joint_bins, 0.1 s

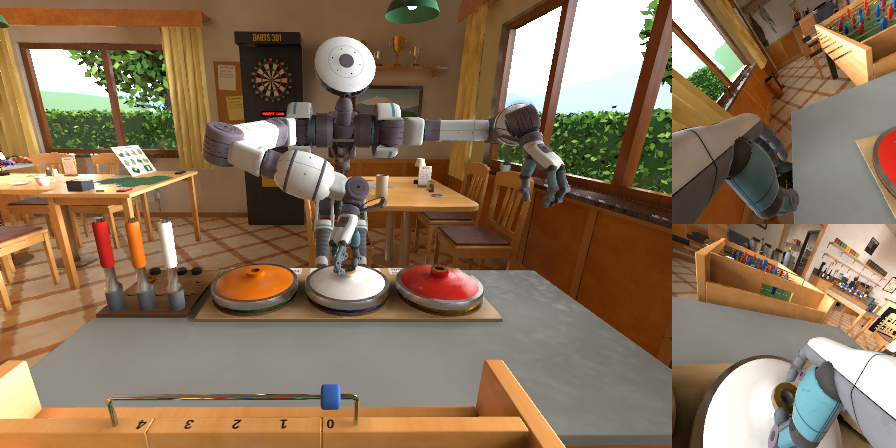R joints 116 26 -110 114 -138 90 -46, 684 3 90, 12 11 -99, 82 -57 3, 29, tips 24 25 135, 24 94 137, 9 55 81. L joints 112 93 -78 116 66 -68 47, 623 571 302, -1 1 -100, -94 -34 0, 50, tips 22 -23 153, 30 -93 154, 6 -93 154. Torso joints 405. Base. Camera 1563 -42 505, -96 1 -29, 1 100 1

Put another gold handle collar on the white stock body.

128 128 128 128 128 128 128 78 128 128 128 128 128 128 128 128 130 128 128 128 128 128 128 128 107 128 128 128 128 128 128 128 128 128 128 128 128 128
